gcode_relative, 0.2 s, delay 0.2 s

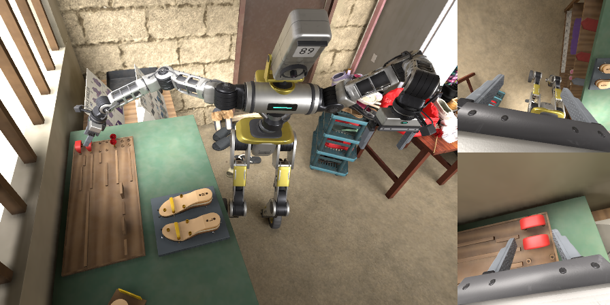R 25 -851 859, 15 -55 -82, -97 -26 0, 69. L 412 231 1230, 0 0 -100, 0 -100 0, 110. Base. Camera 983 -289 1787, -69 7 -72, 4 100 6

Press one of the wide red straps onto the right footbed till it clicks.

T1 G91 G1 X0.8 Y-0.5 Z-16.5
